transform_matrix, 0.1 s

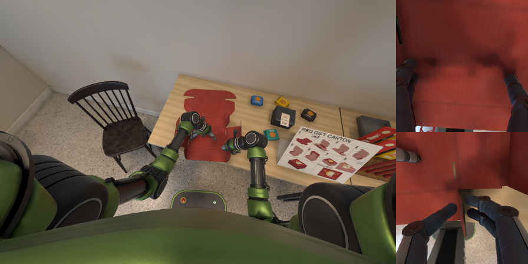R 404 -157 867, 14 0 -99, -1 -100 0, 13, tips 0 -16 145, 12 13 147, -12 15 146. L 492 0 815, 1 1 -100, -1 -100 -1, 126, tips 0 75 145, 12 -75 146, -12 -75 146. Base. Camera 92 4 1700, 45 3 -89, 7 -100 0
right matrix: 0.990 -0.007 0.138 0.404 -0.007 -1.000 -0.002 -0.157 0.138 0.001 -0.990 0.867; gripper: 0.013; thumb: 0.000 -0.016 0.145; index: 0.012 0.013 0.147; middle: -0.012 0.015 0.146
left matrix: 1.000 -0.009 0.006 0.492 -0.009 -1.000 0.007 0.000 0.006 -0.007 -1.000 0.815; gripper: 0.126; thumb: 0.000 0.075 0.145; index: 0.012 -0.075 0.146; middle: -0.012 -0.075 0.146
base: 0.000 0.000 0.000

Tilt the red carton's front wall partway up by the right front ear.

right matrix: 0.991 -0.007 0.137 0.404 -0.007 -1.000 -0.002 -0.157 0.137 0.001 -0.991 0.867; gripper: 0.005; thumb: 0.000 -0.012 0.145; index: 0.012 0.008 0.147; middle: -0.012 0.011 0.146
left matrix: 1.000 -0.010 0.000 0.491 -0.010 -1.000 0.003 0.000 0.000 -0.003 -1.000 0.807; gripper: 0.118; thumb: 0.000 0.074 0.145; index: 0.012 -0.070 0.148; middle: -0.012 -0.069 0.149
